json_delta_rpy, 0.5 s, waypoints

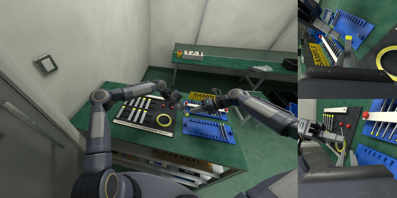R 533 -142 115, 1 73 -69, 32 -65 -69, 15. L 559 -76 95, 2 -71 -70, -47 62 -63, 19. Base. Camera 54 19 635, 69 17 -70, 24 -97 0

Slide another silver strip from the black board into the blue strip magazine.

{"right": {"position": {"x": 1.3, "y": 5.5, "z": 1.5}, "rotation": {"roll": 1.2, "pitch": 0.3, "yaw": 0.3}}, "left": {"position": {"x": -2.6, "y": -12.9, "z": 0.2}, "rotation": {"roll": -2.3, "pitch": -6.5, "yaw": -7.3}, "grip": 0.00}}
